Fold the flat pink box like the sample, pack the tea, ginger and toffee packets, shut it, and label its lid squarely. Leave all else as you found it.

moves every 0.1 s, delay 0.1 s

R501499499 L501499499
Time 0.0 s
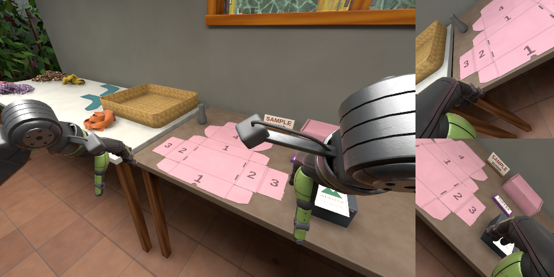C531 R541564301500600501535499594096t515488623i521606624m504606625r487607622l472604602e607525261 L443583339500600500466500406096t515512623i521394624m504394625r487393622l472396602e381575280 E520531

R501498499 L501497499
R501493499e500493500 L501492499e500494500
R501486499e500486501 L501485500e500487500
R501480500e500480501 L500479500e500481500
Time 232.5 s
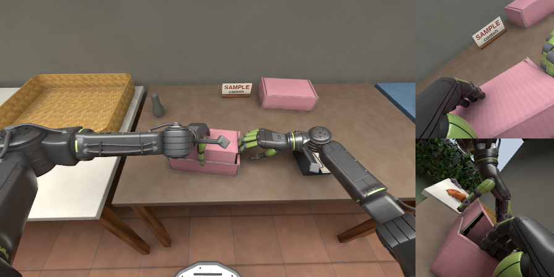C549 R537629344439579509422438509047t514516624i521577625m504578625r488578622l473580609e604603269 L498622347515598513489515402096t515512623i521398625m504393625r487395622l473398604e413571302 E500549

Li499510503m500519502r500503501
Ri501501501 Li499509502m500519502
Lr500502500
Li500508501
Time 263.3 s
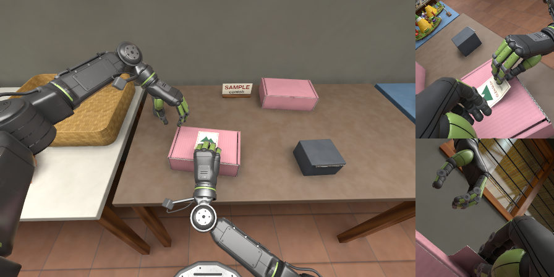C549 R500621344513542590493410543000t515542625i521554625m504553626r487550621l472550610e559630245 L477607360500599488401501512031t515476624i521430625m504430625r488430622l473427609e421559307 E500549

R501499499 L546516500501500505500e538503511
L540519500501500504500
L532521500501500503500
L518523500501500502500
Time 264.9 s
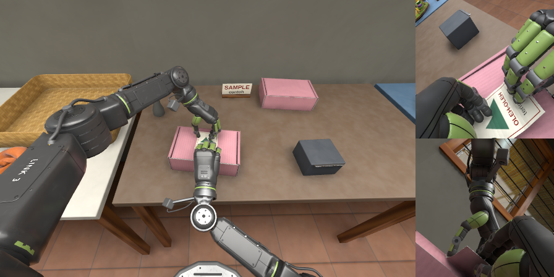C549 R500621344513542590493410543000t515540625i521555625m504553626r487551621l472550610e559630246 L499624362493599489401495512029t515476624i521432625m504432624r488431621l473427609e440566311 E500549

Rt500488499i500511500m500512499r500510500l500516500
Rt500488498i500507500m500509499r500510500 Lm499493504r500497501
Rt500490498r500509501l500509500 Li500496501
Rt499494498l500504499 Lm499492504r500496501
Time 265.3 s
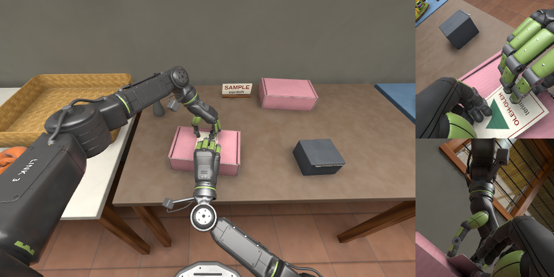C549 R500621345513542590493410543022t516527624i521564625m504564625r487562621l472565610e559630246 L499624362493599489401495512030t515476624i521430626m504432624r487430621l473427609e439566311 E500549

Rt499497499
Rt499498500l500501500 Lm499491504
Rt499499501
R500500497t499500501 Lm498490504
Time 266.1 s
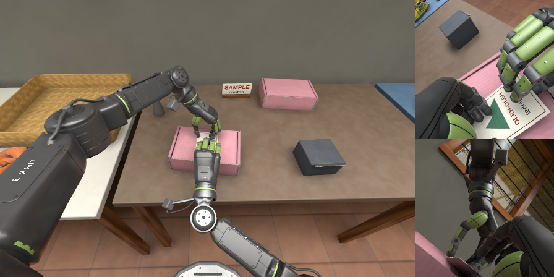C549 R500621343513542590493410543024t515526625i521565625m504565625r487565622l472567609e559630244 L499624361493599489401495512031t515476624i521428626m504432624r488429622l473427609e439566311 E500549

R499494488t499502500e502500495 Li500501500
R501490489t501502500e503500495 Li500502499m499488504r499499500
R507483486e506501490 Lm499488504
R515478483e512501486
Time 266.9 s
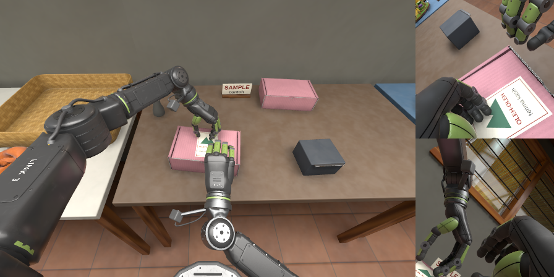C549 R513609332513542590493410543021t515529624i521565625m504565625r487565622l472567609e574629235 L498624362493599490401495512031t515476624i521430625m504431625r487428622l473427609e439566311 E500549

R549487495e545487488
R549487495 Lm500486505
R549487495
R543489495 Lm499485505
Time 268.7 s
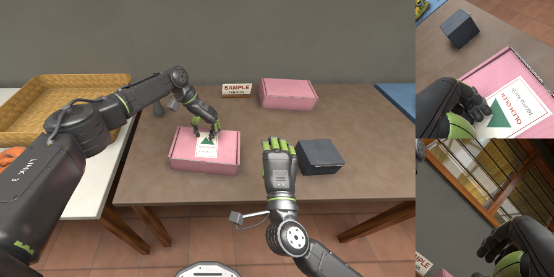C549 R543602328513542590493410543021t515529624i521565625m504565625r487565622l472567609e599619228 L498623362492599490401494512035t515476624i521430625m504424628r488429622l473427609e438565311 E500549

L497493474m500493501e472493497
L496500477m501511497e477497496
L497508487m501516496
L499512495m500514496
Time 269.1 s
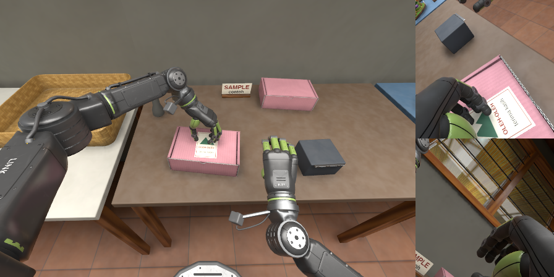C549 R543601328513542590493410543021t515529624i521565625m504565625r487565622l472567609e599619228 L497622353491599489401493512037t515476624i521430625m504420628r488429622l473427609e429565309 E500549

L500511499
Lm500504500
hold
L496498500
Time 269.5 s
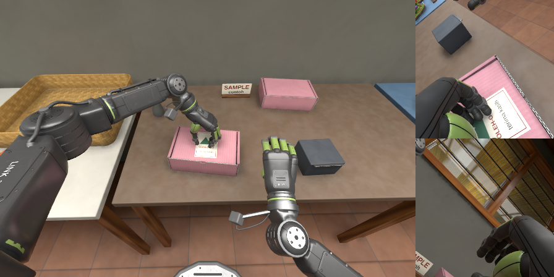C549 R543602328513542590493410543021t515529624i521565625m504565625r487565622l472567609e599619228 L498624353493599490401494512032t515476624i521430625m504430624r488430621l473427609e429566310 E500549

L495490498r499499500
L495488486m499501501
L496491474m500499500
L497500477
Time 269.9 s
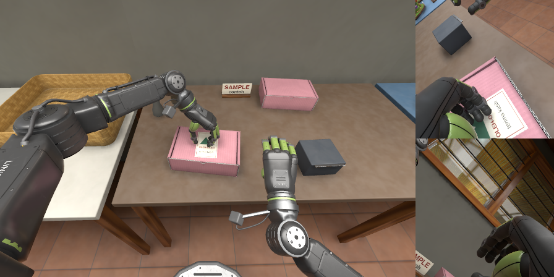C549 R543602328513542590493410543021t515529624i521565625m504565625r487565622l472567609e599619227 L496621349491599489401493512031t515476624i521430625m504431626r487429622l473427609e423564307 E500549

L498508488
L499512496
L500512499e502504500
L500507499e501501500
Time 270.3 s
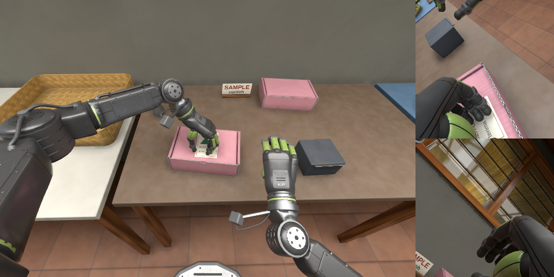C549 R543602328513542590493410543021t515529624i521565625m504565625r487565622l472567609e599619228 L496624345492599489401493512031t515476624i521430625m504431624r487429621l473427609e422566307 E500549

L498506500e501501500
Lr501499501
Lm499496503r501498501
Lm499495503
L498505500499500501500
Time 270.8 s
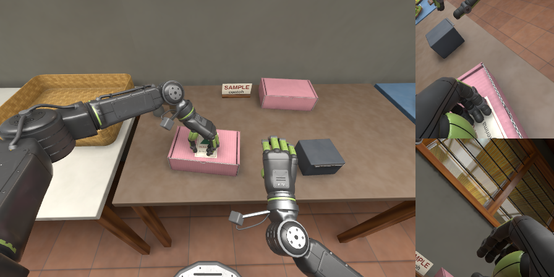C549 R543602328513542590493410543021t515529624i521565625m504565625r487565622l472567609e599619228 L496625345493599490401494512030t515476624i521430625m504433624r488431621l473427609e422566307 E500549

Rt500493500i500507500m500506500r500506500l500507500 L498503500t500506500i500494500m498487503r500491501l500494500
Rt500481500i500519500m500517500r500518500l499518500 L498491500t500516500i500485500m498476502r500481501l500485500
Rt500480500i500520500m500518500r500518500l499519500 L496477500m498473502r500479500
Ri500513500m500514500r500513499l501512499 L488471499501500500500i500491500m500485499r500489499
Rl501505499 L477472498502500499500m501501499r500499499
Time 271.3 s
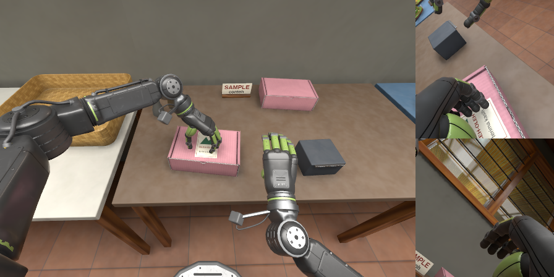C549 R543602328513542590493410543059t515510624i521584625m504583625r487584622l472586610e599619227 L494617345492599490401493512065t515491625i521415625m503408626r488411621l473412609e419562306 E500549

Rr500502500 L465477497502500498500m501506499r500503500
Rl500501500 L457481498502500498500m501506500e466489484
L454483498503500498500
L455483498503500498500
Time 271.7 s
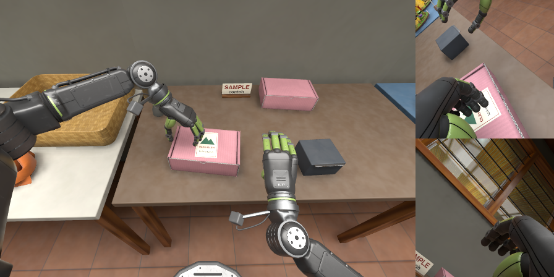C549 R543601328513542590493410543063t515508624i521585625m504586625r487586622l472588609e599619228 L477608344495600494401496512063t515492624i521414625m504414625r488414621l473412609e405558300 E500549

L455482499503500498500
L455483499503501498500
L455483498503501498500
L458484498502500498500e479494480
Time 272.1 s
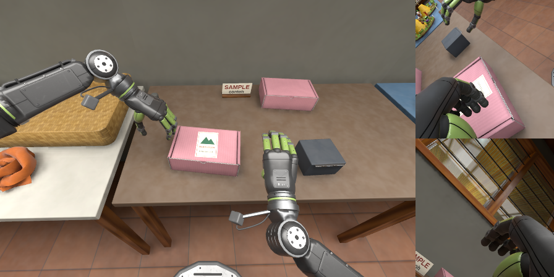C549 R543601328513542590493410543063t515508624i521585625m504586625r487586622l473588609e599619228 L457601344499600499401499512063t515492624i521414625m504414625r488414621l473412609e392556290 E500549

L475490499e488493488
L492496499e497497497
L501500499500500500500
hold
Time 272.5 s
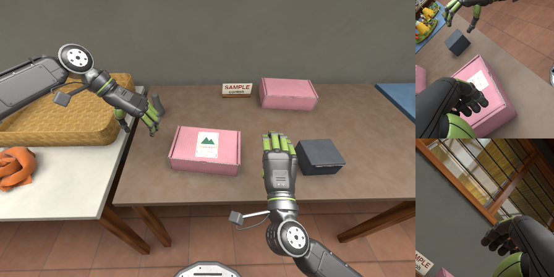C549 R543602328513542590493410543063t515508624i521585625m504586625r487586622l473588609e599619228 L450599344500600500401500512063t515492624i521414625m504415625r488414621l473412609e389555287 E500549

hold
hold
hold
R501499498
hold
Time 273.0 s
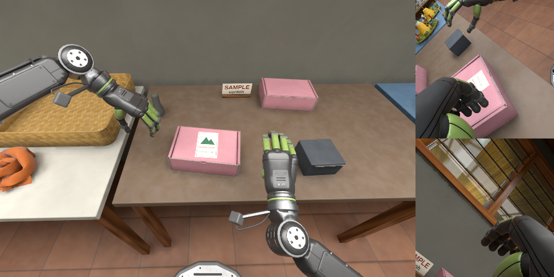C549 R543601328513542590493410543063t515508624i521585625m504586625r487586622l473588609e599619228 L451599344500600500401500512063t515492624i521414625m504415625r488414621l473412609e389555287 E500549

R501499498
hold
hold
hold
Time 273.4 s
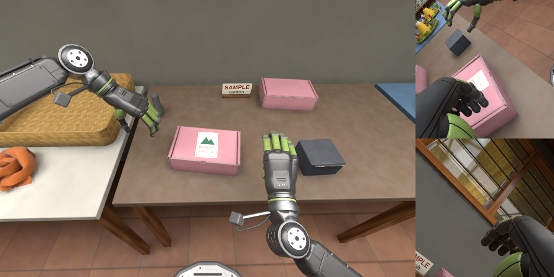C549 R543601327513542590493410543063t515508624i521585625m504586625r487586622l473588609e600618227 L451599344500600500401500512063t515492624i521414625m504415625r488414621l473412609e389555287 E500549

hold
hold
hold
hold
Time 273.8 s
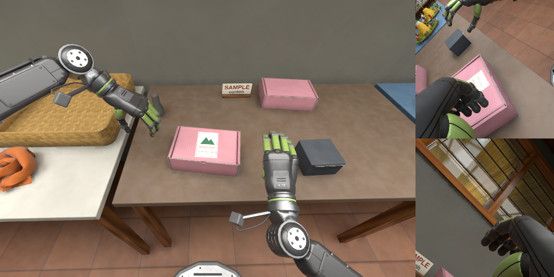C549 R543601327513542590493410543063t515508624i521585625m504586625r487586622l473588609e600618227 L451599344500600500401500512063t515492624i521414625m504415625r488414621l473412609e389555287 E500549

done
